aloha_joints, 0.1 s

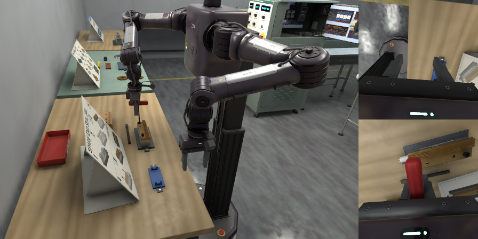R joints 87 30 -114 111 -67 -11 -1, 369 -93 125, -1 0 -100, 16 99 0, 17. L joints 89 113 -111 132 -73 -15 17, 226 411 167, 0 0 -100, 100 0 0, 64. Torso joints 901. Base. Camera 478 1036 725, -25 -83 -49, -96 26 4
[1.545, 1.973, -1.939, 2.311, -1.268, -0.256, 0.296, 0.58, 1.524, 0.515, -1.986, 1.945, -1.173, -0.186, -0.014, 0.15, 0.901, 0.000, 0.000, 0.000]

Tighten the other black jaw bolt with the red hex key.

[1.546, 1.974, -1.939, 2.312, -1.269, -0.256, 0.297, 0.58, 1.522, 0.518, -1.987, 1.946, -1.171, -0.193, -0.003, 0.00, 0.901, 0.000, 0.000, 0.000]
